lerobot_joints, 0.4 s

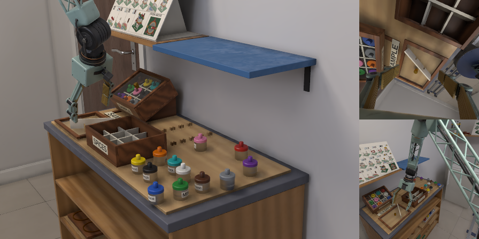R joints 19 42 115 46 39 15, 707 -73 918, 6 45 -89, -96 -23 -18, 136. Torso joints 152. Base. Camera 58 -1771 1480, 49 81 -33, 85 -53 -4
{"j1.pos": 18.9, "j2.pos": 41.9, "j3.pos": 114.8, "j4.pos": 45.7, "j5.pos": 38.5, "j6.pos": 15.0, "grip.pos": 77, "t1.pos": 151.8, "forward.pos": 0.0, "left.pos": 0.0, "turn_left.pos": 0.0}

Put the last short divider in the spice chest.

{"j1.pos": 11.5, "j2.pos": 40.1, "j3.pos": 113.3, "j4.pos": 23.1, "j5.pos": 32.7, "j6.pos": 19.7, "grip.pos": 41, "t1.pos": 151.8, "forward.pos": 0.0, "left.pos": -0.1, "turn_left.pos": 0.0}
